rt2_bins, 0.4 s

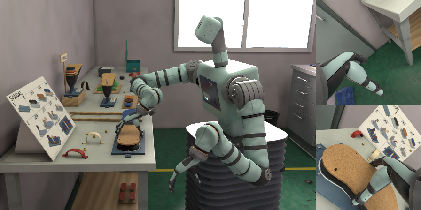R 491 -38 39, 6 5 -100, 97 -24 4, 81, tips 12 -17 100, 18 94 102, 3 94 103. L 367 360 -12, -13 0 -99, -99 0 13, 81, tips 13 10 103, 18 -89 104, 3 -90 105. Base. Camera 722 1275 548, -26 -93 -27, -96 26 1

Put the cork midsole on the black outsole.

0 128 128 115 128 128 128 0 128 128 128 128 128 128 128 128 128 128 128 128 128 128 128 0 128 128 128 128 128 128 128 128 128 128 128 128
